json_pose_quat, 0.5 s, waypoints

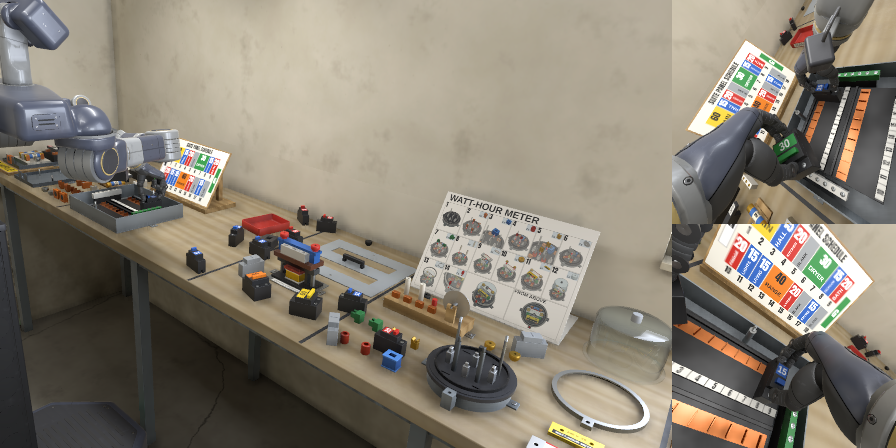R 506 221 74, 1 1 -100, 100 -3 1, 38, tips 15 17 124, 24 70 125, 6 70 125, -10 43 56, -22 42 51. L 479 400 153, 1 0 -100, -76 65 -1, 39, tips 15 -19 124, 24 -73 125, 6 -73 125, -10 -43 56, -22 -42 51. Base. Camera -471 -1333 658, 76 56 -34, 62 -78 9
{"right": {"position": [0.506, 0.221, 0.074], "rotation": [0.003, -0.718, -0.696, -0.007], "gripper": 0.038, "thumb": [0.015, 0.017, 0.124], "index": [0.024, 0.070, 0.125], "middle": [0.006, 0.070, 0.125], "ring": [-0.010, 0.043, 0.056], "little": [-0.022, 0.042, 0.051]}, "left": {"position": [0.479, 0.400, 0.153], "rotation": [0.003, -0.420, 0.907, -0.002], "gripper": 0.039, "thumb": [0.015, -0.019, 0.124], "index": [0.024, -0.073, 0.125], "middle": [0.006, -0.073, 0.125], "ring": [-0.010, -0.043, 0.056], "little": [-0.022, -0.042, 0.051]}, "base": [0.000, 0.000, 0.000]}

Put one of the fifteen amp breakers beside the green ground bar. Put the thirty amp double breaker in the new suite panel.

{"right": {"position": [0.506, 0.220, 0.055], "rotation": [0.003, -0.718, -0.696, -0.003], "gripper": 0.024, "thumb": [0.017, 0.039, 0.120], "index": [0.023, 0.060, 0.123], "middle": [0.006, 0.061, 0.122], "ring": [-0.009, 0.041, 0.057], "little": [-0.021, 0.041, 0.052]}, "left": {"position": [0.481, 0.400, 0.152], "rotation": [0.002, -0.420, 0.907, -0.002], "gripper": 0.024, "thumb": [0.017, -0.039, 0.119], "index": [0.023, -0.062, 0.123], "middle": [0.006, -0.064, 0.122], "little": [-0.021, -0.040, 0.052]}}
